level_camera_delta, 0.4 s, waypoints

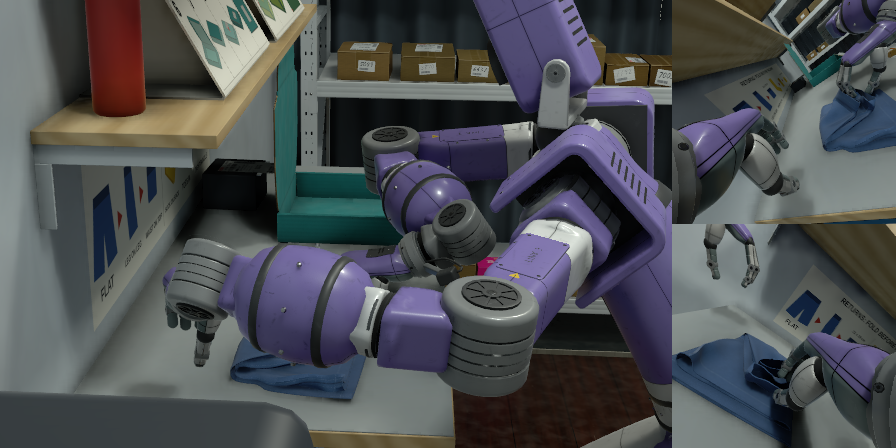R 7 610 1332, -37 93 7, -92 -37 15, 19, tips 15 33 124, 21 67 125, 4 67 125, -13 63 122. L -167 547 1149, -14 93 34, 21 36 -91, 45, tips 15 -17 125, 21 -77 126, 4 -77 126, -13 -77 122. Base. Camera 655, 0 33 94, 100 -1 0

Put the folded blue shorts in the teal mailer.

R521482496498500489505t500495500i500501500m500501500r500504500 L500500500500500500501t500500500i500500500m500501500r500500500 B500500500
